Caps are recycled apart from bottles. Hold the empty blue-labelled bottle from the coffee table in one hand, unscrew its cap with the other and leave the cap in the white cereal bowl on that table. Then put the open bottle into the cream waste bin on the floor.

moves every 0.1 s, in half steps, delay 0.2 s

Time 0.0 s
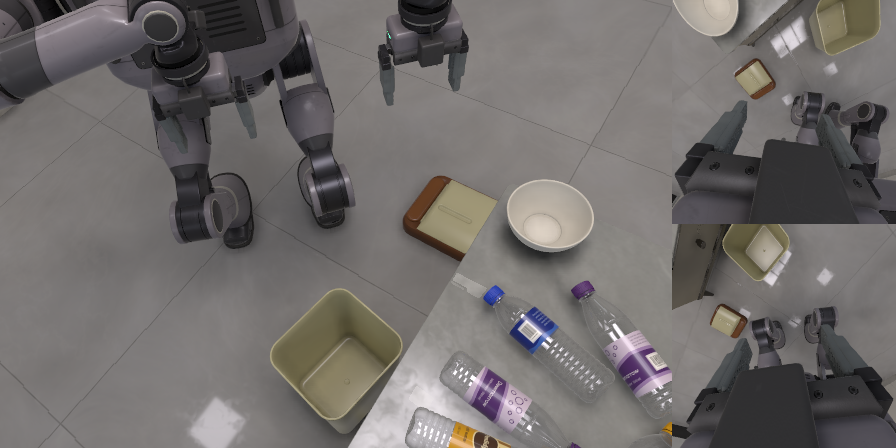C557 R438638377500600500402500482094e369594364 L517643400501600500402501481094e551579462

hold
R502496496503500497500 L505504491497498500500
R502492490507500492500 L511510476494494499500
R506486482513500484500 L522518454489488496500
R508478475518498478500 L530524432485482494500
R509472470521498472500 L537530416482480494500
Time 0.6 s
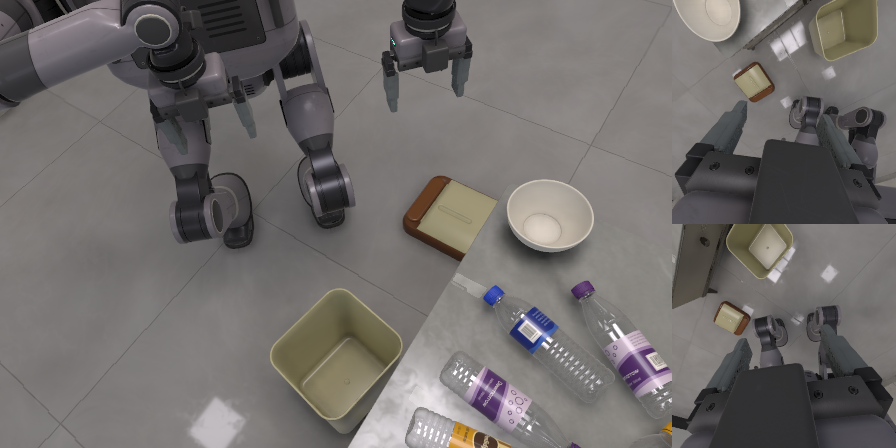C557 R439635374509599507402510482094e366595363 L520646392503600494403501474094e551578459

R510470468523500471500 L539532412479478494494
R511468466524500473500 L541534410477476493500
R509468467523498474500 L541532410477478493480
R510468468521498472500 L539532409478478492500
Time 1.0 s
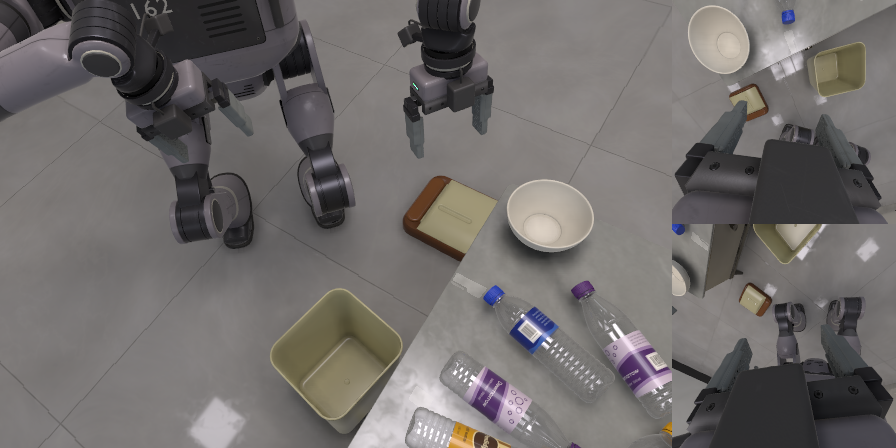C557 R441629367529593524407533485094e359601362 L529653373510597480409501458077e548575448

R509468467523500471500 L537532409478476492487
R509468467523500471500 L535532410477476493500
R509468467521500472500 L534530411477476493494
R513468469521500472500 L529524425479480494500
